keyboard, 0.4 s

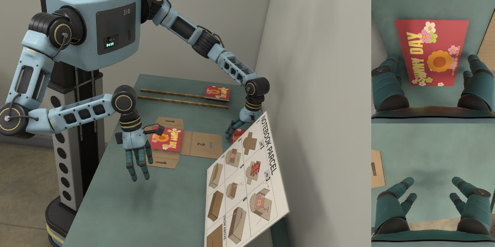R -65 693 819, 27 95 -17, -5 -16 -99, 71, tips 19 -44 131, 19 43 131, -19 43 131, -19 -43 131. L 313 778 1156, 0 100 0, -100 0 7, 112, tips 19 72 127, 19 -72 127, -19 -72 127, -19 73 127. Base. Camera 801, 5 54 84, 100 -9 0

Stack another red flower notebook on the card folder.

L> f2 x1
